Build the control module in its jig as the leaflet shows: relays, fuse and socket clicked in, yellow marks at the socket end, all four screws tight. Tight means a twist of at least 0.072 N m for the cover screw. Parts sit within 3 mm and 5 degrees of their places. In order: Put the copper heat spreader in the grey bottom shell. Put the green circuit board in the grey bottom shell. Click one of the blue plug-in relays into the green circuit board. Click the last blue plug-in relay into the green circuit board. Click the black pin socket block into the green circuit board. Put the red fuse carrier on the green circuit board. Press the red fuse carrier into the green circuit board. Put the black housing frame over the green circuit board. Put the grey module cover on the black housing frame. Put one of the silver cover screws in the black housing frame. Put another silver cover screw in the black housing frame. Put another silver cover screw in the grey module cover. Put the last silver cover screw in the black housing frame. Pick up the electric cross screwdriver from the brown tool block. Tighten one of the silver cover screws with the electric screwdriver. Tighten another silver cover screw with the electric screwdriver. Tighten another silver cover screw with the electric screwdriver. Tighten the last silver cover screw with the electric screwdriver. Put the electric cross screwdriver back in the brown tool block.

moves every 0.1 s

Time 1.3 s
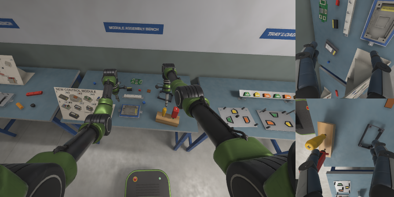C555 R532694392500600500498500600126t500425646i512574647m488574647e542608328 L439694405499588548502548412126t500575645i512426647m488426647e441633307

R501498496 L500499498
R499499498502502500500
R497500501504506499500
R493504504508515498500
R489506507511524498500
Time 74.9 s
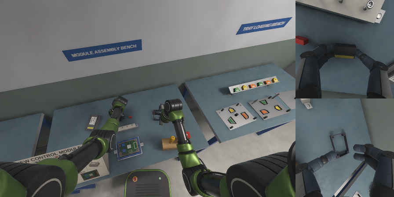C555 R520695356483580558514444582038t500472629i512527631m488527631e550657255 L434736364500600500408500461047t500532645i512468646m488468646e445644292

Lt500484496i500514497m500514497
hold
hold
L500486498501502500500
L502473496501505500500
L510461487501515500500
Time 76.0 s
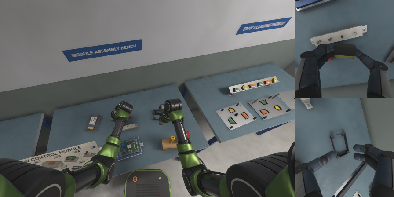C555 R520695356483580558514444582038t500472629i512527631m488527631e550657255 L446720349500600501401500512047t500532645i512468646m488468646e446655265

L532498458499543500500
L531499458500543500500
L531499458500542500500
L531499457500542500500
L533499456500542499500
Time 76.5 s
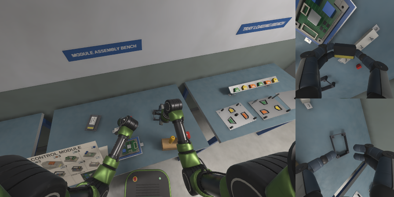C555 R520695356483580558514444582038t500472629i512527631m488527631e550657255 L459720332499600500425499567047t500532645i512468646m488468646e441658242

L534499454500542499500
L536501452500540499500
L537504451500537499500
L531510458500528499500
L523514469500519499500
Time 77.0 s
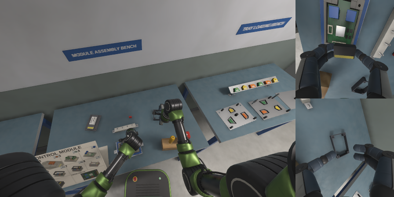C555 R520695356483580558514444582038t500472629i512527631m488527631e550657256 L473722314499600501468499595047t500532645i512468646m488468646e430655228

L513512483
L506507492
hold
hold
hold
hold
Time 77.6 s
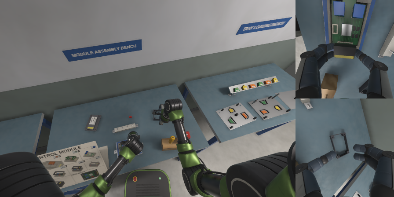C555 R520695356483580558514444582038t500472629i512527631m488527631e550657256 L475724311500600500473500596047t500532645i512468646m488468646e428655226

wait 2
L500501499
L500503500499501500500
L500505500498501501500
L500505500
L500506499
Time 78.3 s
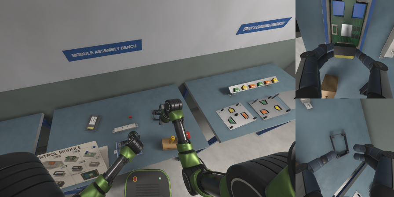C555 R520695356483580558514444582038t500472629i512527631m488527631e550657256 L475725311499600499474501597047t500532645i512468646m488468646e429655227

L500506499
L500507499
L500506499
L500506499
L500505499
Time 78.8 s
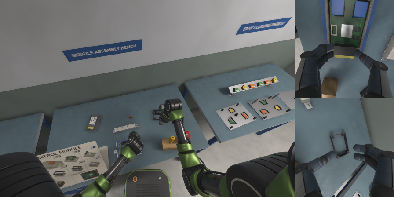C555 R520695356483580558514444582038t500472629i512527631m488527631e550657256 L475728311499600498474501597047t500532645i512468646m488468646e429655227

L500505499
L500505499
L500505499
L500505499
L500506499
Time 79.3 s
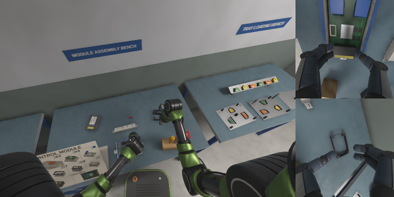C555 R520695356483580558514444582038t500472629i512527631m488527631e550657256 L475730311499600499474501597047t500532645i512468646m488468646e429655228

L500499499
hold
hold
hold
hold
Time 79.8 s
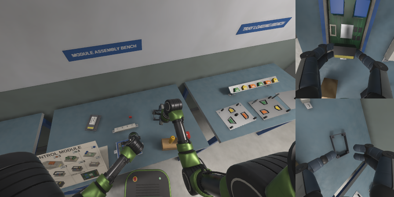C555 R520695356483580558514444582038t500472629i512527631m488527631e550657256 L475730311499600498474501597047t500532645i512468646m488468646e429655228

hold
Lt500483496i500516496m500517496
L500502499t500473491i500524493m500524493
L500504499t500470489i500526492m500526492
L500506499i500526492m500526492
L500508499
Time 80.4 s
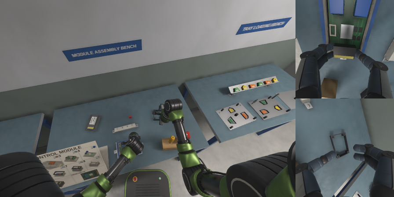C555 R520695356483580558514444582038t500472629i512527631m488527631e550657256 L475730311499600499474501597046t500531644i512468646m488468646e429655228

L499509499
L499510498
L498512498
L498513498t500469489i500525494m500526493
L498513498
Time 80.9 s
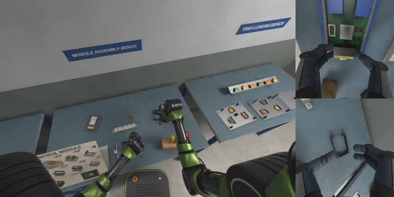C555 R520695357483580558514444582038t500472629i512527631m488527631e550657257 L475731312499600499474501597045t500531644i512468645m488468646e430655229

hold
hold
L499507498
L499503498500500500500
L500502498
hold
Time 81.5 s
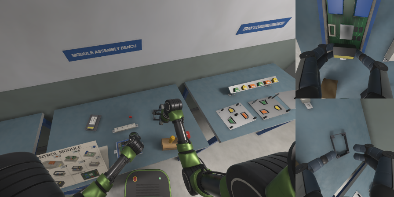C555 R520695356483580558514444582038t500472629i512527631m488527631e550657256 L475731312499600499474501597046t500531644i512468645m488468646e429655228

hold
hold
L500499499
hold
hold
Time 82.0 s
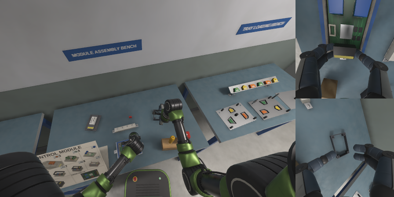C555 R520695356483580558514444582038t500472629i512527631m488527631e550657256 L475730312499600499474501597046t500531644i512468646m488468646e429655228

hold
L500499499
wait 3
Lt500471490i500525493m500525493
Lt500486497i500512498m500512498
Lt500501500i500500501m500500501
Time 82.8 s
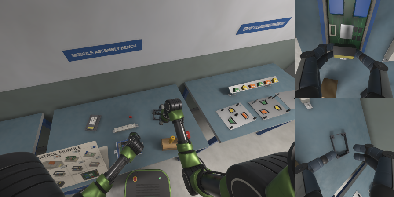C555 R520695356483580558514444582038t500472629i512527631m488527631e550657256 L475730311499600499474501597047t500531644i512468646m488468646e429655228

Lt500501500i500498500m500498500
Lt500502500i500497500m500497500
Lt500503500i500497500m500497500
Li500497500m500497500
hold
Lt500502501
L500500499t500502501
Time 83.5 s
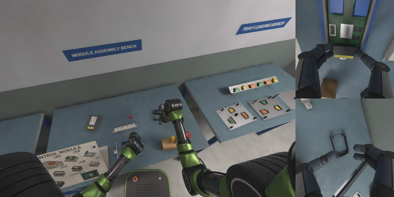C555 R520695356483580558514444582038t500472629i512527631m488527631e550657256 L475730311499600499474501597056t500536645i512463647m488463647e429655228

Lt500502501
L500497499
L500492499t500503500
L500487499
L500484499t500501500
L500486499
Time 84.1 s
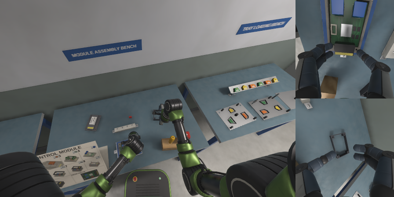C555 R520695356483580558514444582038t500472629i512527631m488527631e550657256 L475726311499600499474501597059t500539645i512463647m488463647e429655227

hold
hold
hold
R502500499 L500498500500499500500t500499500i500501500m500501500
R511505500499500499500 L499493506501495500500t500491500i500509500m500509500
R523511501497501498500 L496487514501490500500t500488500i500512500m500512500
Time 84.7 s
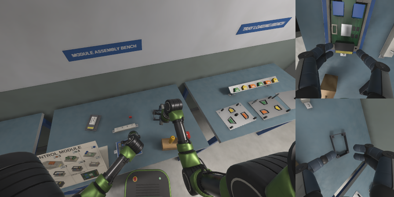C555 R521695356483580558514444582038t500472629i512527631m488527631e550657256 L475725311499600499474501596058t500538645i512463647m488463647e429655227

R538519503494502495500 L494486524502479500500t500488500i500512500m500512500
R549525505492503493500 L492489531502469500500t500498500i500501500m500501500
R556528506491504492500 L492494533502462500500t500489497i500509498m500509498
R558529506491505491500 L492496532503459500500t500497500i500504500m500504500
R558529505491505491500 L492498529503458500500t500496500i500505500m500505500
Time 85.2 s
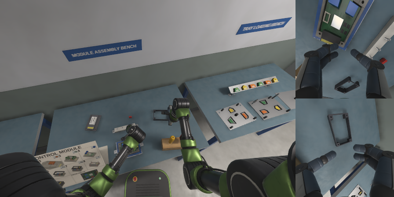C555 R538704358491586550513451586038t500472629i512527631m488527631e552657260 L472721322500600501441499581030t500523644i512476646m488476646e437657237

R556528505491504491500 L492498527503458500500t500489497i500509498m500509498
R549524504492503493500 L492499525503458500500t500499500i500501500m500501500
R538519503493502495500 L493499525503458499500t500492497i500507498m500508498
R524511501 L493499524504458498500t500505502i500496501m500496501
L493499523505459497500
